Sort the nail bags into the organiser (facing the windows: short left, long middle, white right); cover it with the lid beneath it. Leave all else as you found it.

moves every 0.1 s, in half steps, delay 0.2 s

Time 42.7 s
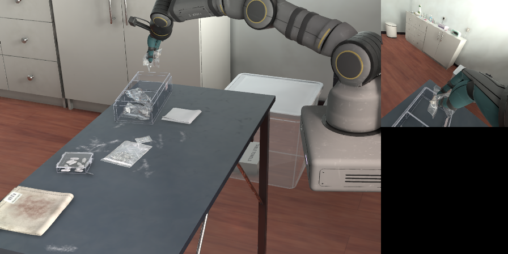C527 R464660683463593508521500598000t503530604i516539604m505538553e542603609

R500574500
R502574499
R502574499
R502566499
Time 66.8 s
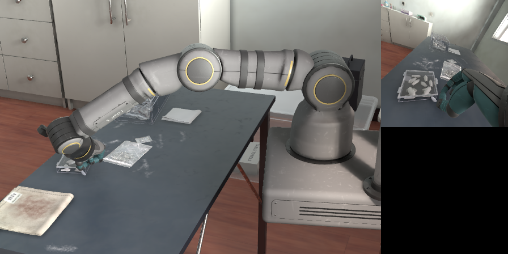C527 R431683566470590532568497573000t515533590i516542592m506537559e500610539

hold
hold
R498498501504492495500
R497496499507482488500t500499500i500501499
R497494499510464479500t500495500i499507500m500500502
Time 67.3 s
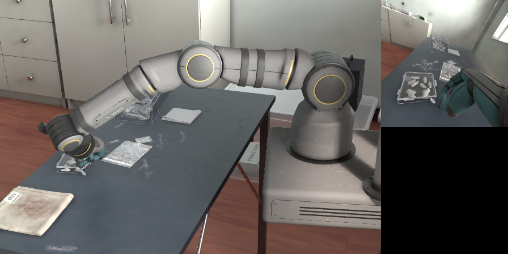C527 R431682566470590532567496574000t514533590i516542592m506537559e500610539

R496492498515450471500t500492501i499511500m500500503
R496492498519438463500t500493500
R495492496521430460500e508464480
R496494498524426456500e511460481
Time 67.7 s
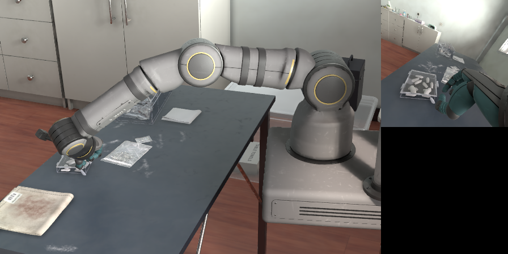C527 R431681566476591532544481588006t514526591i515553592m506537562e501607537

R495494496522424454500
R496494498522422454500
R494496499522422454500
R494500499522422454500
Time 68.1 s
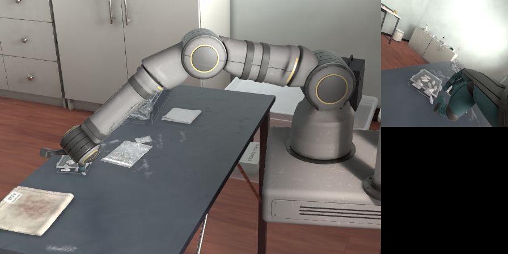C527 R430680566483592535506465594008t514525590i515554592m506537562e502601535

R494502499522422454500
R494504499522422454500
R494504499522424454500
R494506499522424454500
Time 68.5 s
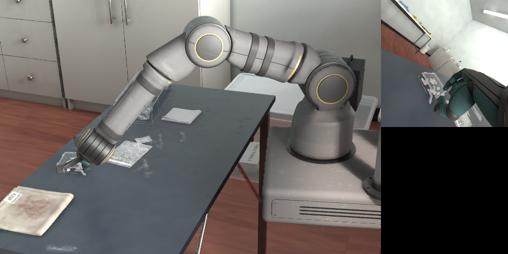C527 R429680565490591541458459581008t514525590i515554592m506537562e504595535

R496508501522424454500
R496510501522422454500
R494512502522422454500
R494512502521426455500
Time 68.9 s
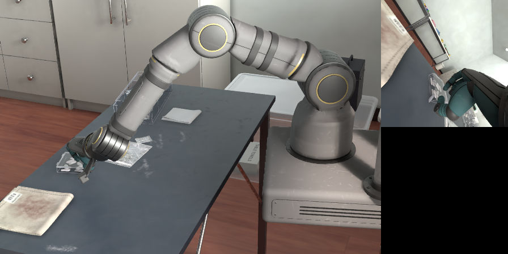C527 R428681565494586550418468546008t514525590i515554592m506537562e507590536

R497514502518432459500
R497510502517444467500
R498510501512458475500
R498504501507474486500
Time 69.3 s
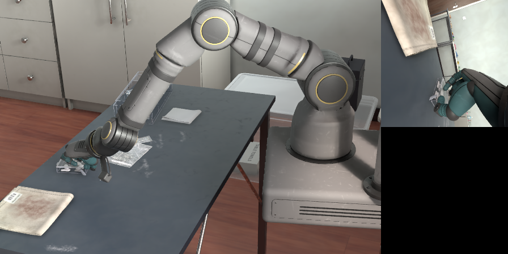C527 R428683566493583556403483514008t514525590i515554592m506537562e508588537

hold
hold
hold
hold
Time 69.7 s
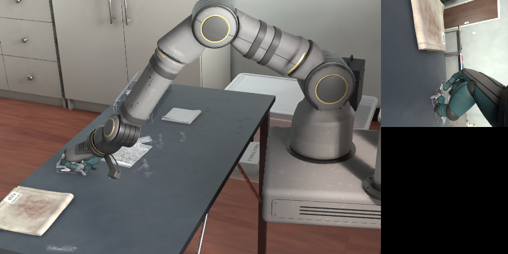C527 R427684566492581558401489503008t514525590i515554592m506537562e508587538

R503510508
R504522514
R505530518
R504530517
R503522512
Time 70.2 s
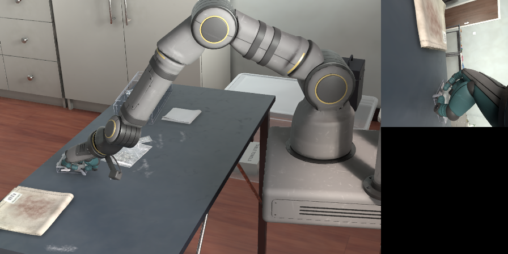C527 R428687568492581558401489503008t514525590i515554592m506537562e507589539

hold
hold
hold
hold
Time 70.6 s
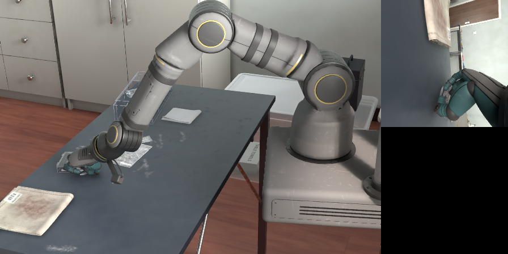C527 R428689569492581558401489503008t514525590i515554592m506537562e506590540

hold
Rt500502501i500497500
Rt500505500i500495500
Ri500495500
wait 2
Rt500498500i500498499
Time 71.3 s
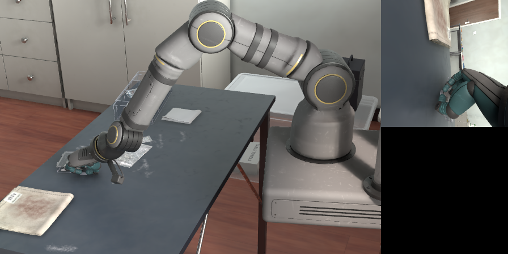C527 R428689569492581558401489503001t514530590i515549592m506537562e506590540

Rt501500500i501497499m500500498
Rm500500497
hold
Rt500502500i499502500m500500502
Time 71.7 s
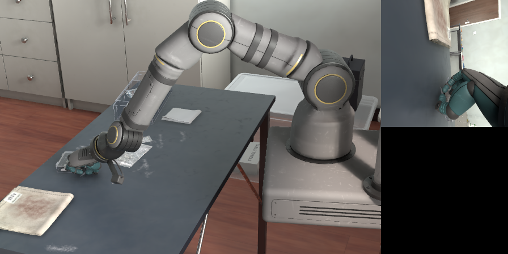C527 R428689569492581558401488503000t515529590i516546591m506537561e506590540

Ri499502501
hold
hold
hold
R499496498
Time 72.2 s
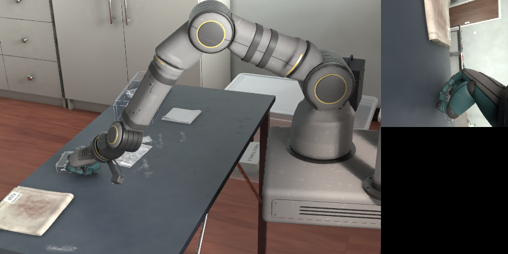C527 R428689569492581558401489503000t515531590i515548592m506537562e506590540

R499490496
R500484493
R499478491
R499474491
R499470491
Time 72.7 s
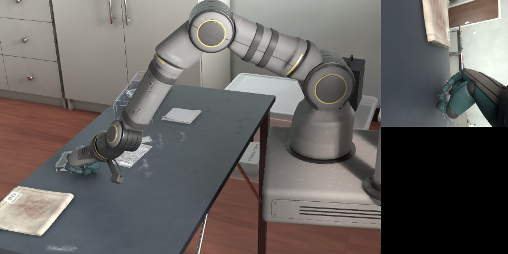C527 R428687568492581558401488503000t515531590i515548592m506537562e507589539

R501468490
R502468492
R501474494
hold
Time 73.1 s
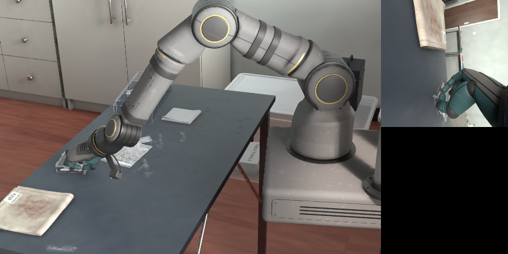C527 R428683566492581558401488503000t515531590i515548592m506537562e509586538

hold
hold
hold
R498482501t500497500i500503500
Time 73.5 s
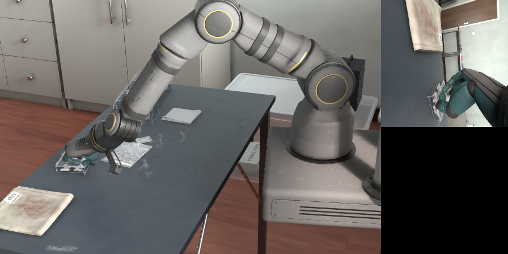C527 R428681566492581558401488503000t515531590i515548592m506537562e510585538

R501462504498502501500t500491502i499508500
R506432520491510504500t499487501i498513499
R515414545481522508500t499484500i498516499
R528418582467538512500t498485503i498518504
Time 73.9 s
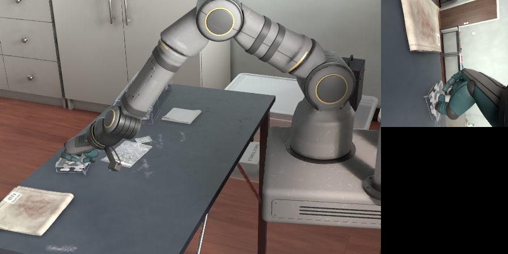C527 R428676566492582557401488504010t514524591i514555592m506537563e512582538

R540436615457550514500t499484508i499518510
R547454637450560519500t499484512i499518513
R550464644447562521500t502482509i500514508
R552470648446564524500t501486504i501507502
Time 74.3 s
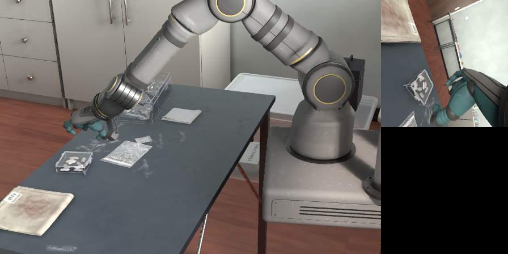C527 R434665583498593538407484534046t513501602i512583604m506537563e518574544

R551474651447564525500t500492500i501504499
R554478651450566530500t499496499
R555482653454568535500
R558488653457568540500
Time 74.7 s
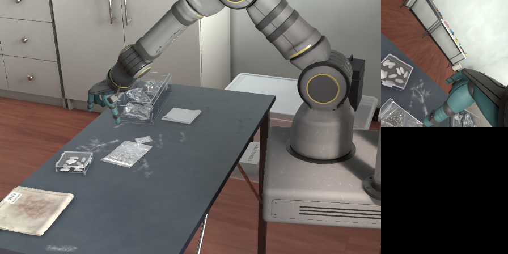C527 R441662602495599515424487563059t513491603i513587605m506537563e523572556

R560492652462568544500
R560498652469568547500
R560502650475570550500
R561508647479570552500
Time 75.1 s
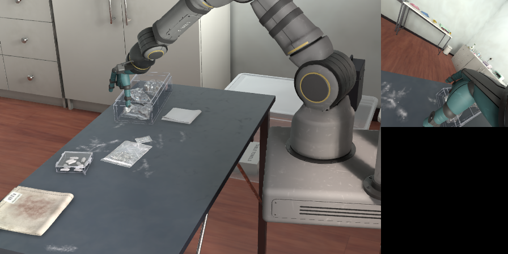C527 R449660625475597499455490588060t513489603i513588604m506537563e528574566

R559510643482570553500
R555508638485568553500e457550511
R552508629487564549500
R543506608491554542500
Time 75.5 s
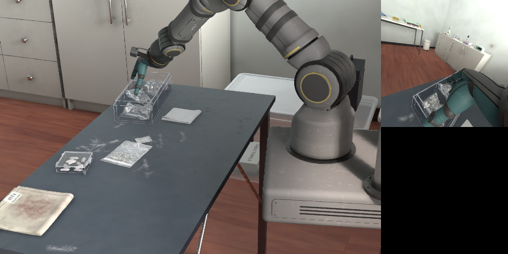C527 R458662647449586502493494600061t513489603i513588604m506537563e523579568

R532506582494542530500
R520504549496526519500
hold
R504500509
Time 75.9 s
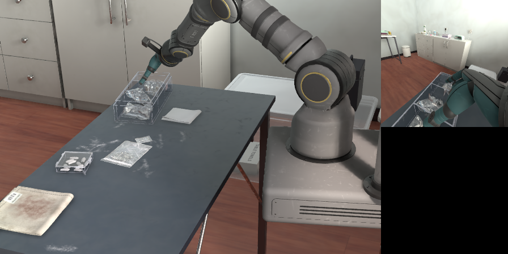C527 R463662662436575513519499598061t513489603i513588604m506537563e520586572

hold
hold
R500500500
hold
hold
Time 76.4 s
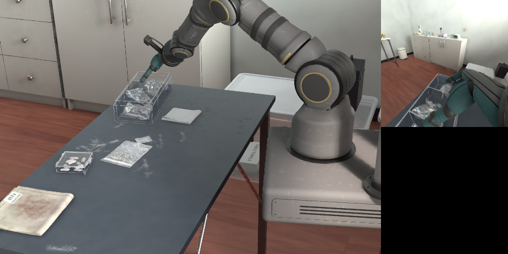C527 R463663664435574514521500598061t513489603i513588604m506537563e519586572

hold
hold
R499500498
hold
hold
R500500500
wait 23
Rt500499500i500503499m500500502
Rt500493497i501510495m499505514
Rt499487493i503514492m498529532
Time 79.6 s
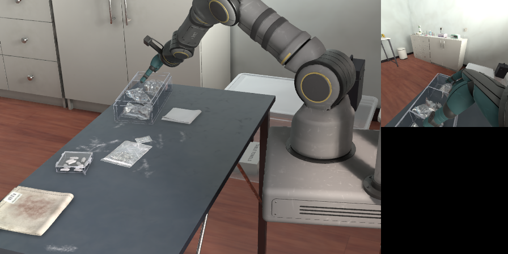C527 R463663663435574514521500598061t513489603i513588604m506537563e519586572

Rt500484489i504518488m498555530
Rt499487489i504515489m499565513
Rt499492492i503511490m500545498
Ri501505495m500522494
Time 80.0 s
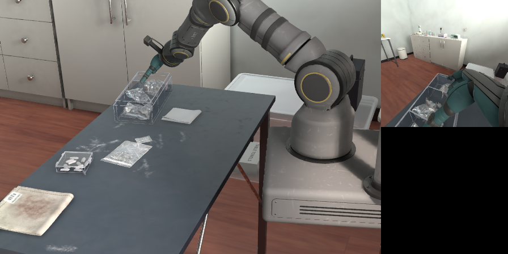C527 R463663663435574514521500598081t513475595i516603597m503574598e519586572

Rt501498498m500510496
Rt501500500i500498501m500502500
R498508501t501506505i500492506m500494505
R496518501t500511509i500488509m500488509
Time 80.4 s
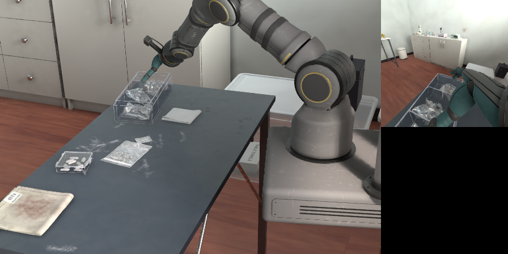C527 R463663663435574514521500598081t512469589i518610590m503609592e519586572

R493532500t500511509i500489509m500488509
R489542502i500488508m500488508
R489548502t500504502i500487507m500488505
R488550503t500504502i500485505m500487503e470550494
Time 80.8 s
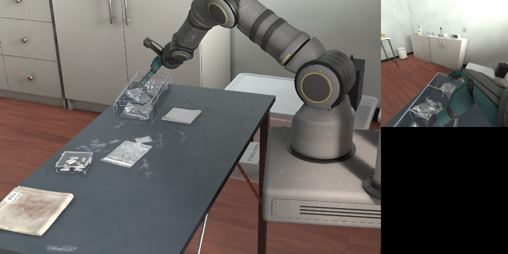C527 R463666664435574514521500598081t513479598i518599599m503597601e517589572

R489548502t500505503i500487503m500488501
R488544500t500508504m500494500
R491532501t500507503i500499500m500501500
Rt500510502
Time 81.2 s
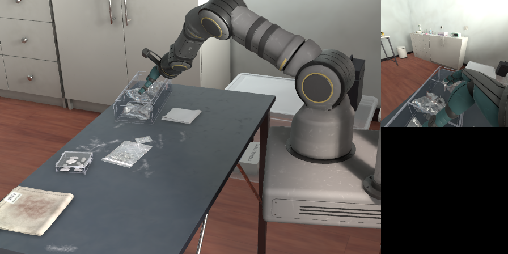C527 R461673664435574514521500598081t513485601i518582605m503583605e513597572

Rt499507502i500494501m500497500
Rt499515503i500485501m500491500
Rt499524503i499477501m500488500
R500504500t499527503i499478501m500489500
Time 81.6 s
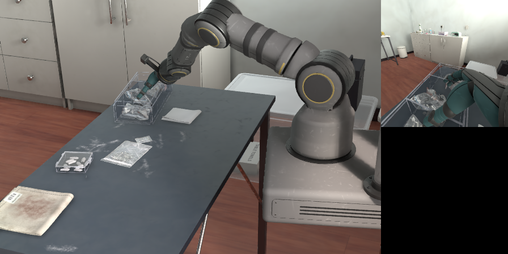C527 R460676664434574514521500598077t514492604i518581605m503581605e512599572

Rt498527503
hold
hold
hold
hold
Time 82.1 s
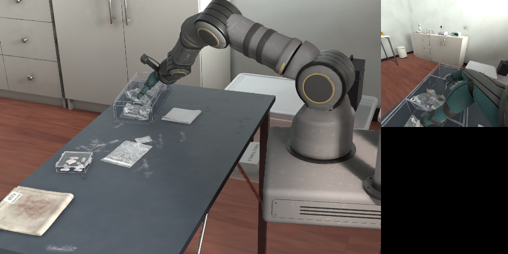C527 R460676664434574514521500598074t514494604i518580605m503581605e512599572

Rt497524502i499478500
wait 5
R500488500
R500468500t496523502m501489499
R500444500
R500422500
R506410498
R517408496t502523503m501489500
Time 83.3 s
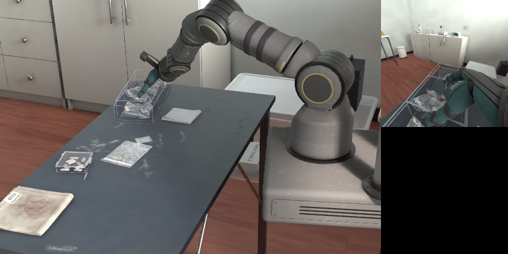C527 R460671664435574514521500598074t510494604i518580605m503581605e515594572

R548428485500502500500
R582452475t504523503m500489500
R611476465500504500500
R626490462500504500500
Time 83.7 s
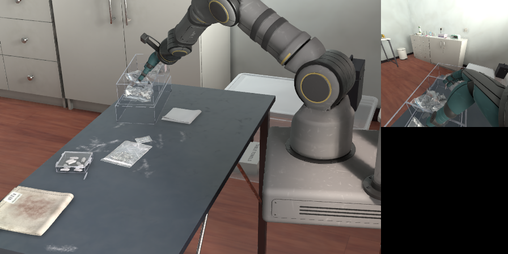C527 R464659663435574515522500598075t510493604i518580605m504581605e520583570

R635498461500504500500e512460456
R637502460500504500500e520462468
R639502461500504500500
R637502460500506500500
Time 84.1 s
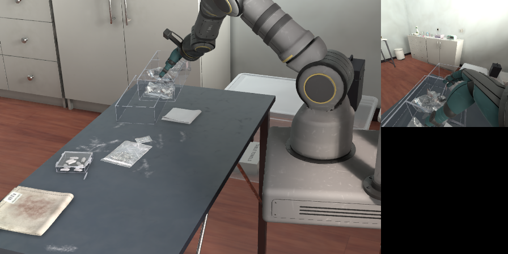C527 R485657657435574516524500597075t511493604i518580605m503581605e522577562

R637504460
R637506460500504500500
R632512461500504500500t503524503
R623520465500504500500
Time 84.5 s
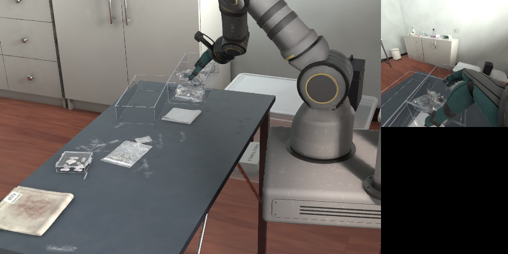C527 R507658651435574518526500597075t511493604i518580605m503581605e526572560

R598540471e504510528
R571560480
R540572488499502498500
R520576494
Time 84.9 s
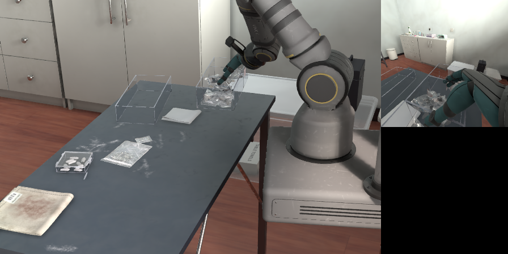C527 R522661647435574519528500596075t512493604i518580605m503581605e527572563

R508570497
R502562499
R502542499
hold
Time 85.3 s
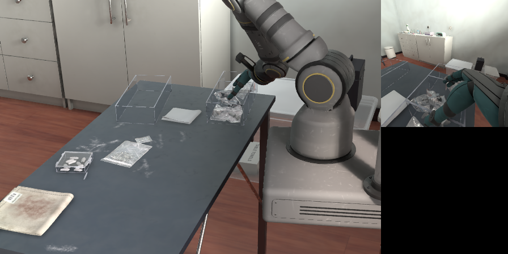C527 R526673646436574519528500596075t513493604i518580605m503581606e522581569

hold
hold
hold
R500500500
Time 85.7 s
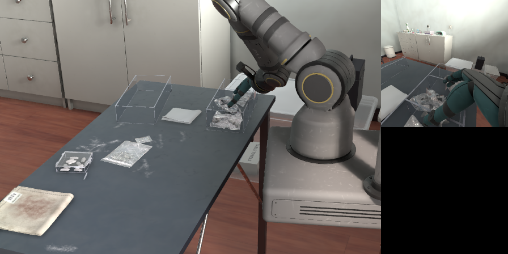C527 R526676645436574519528500596075t515493604i518580605m503580606e521584571

hold
Rt498523503i499478500m500490500
R498500501
R500498500
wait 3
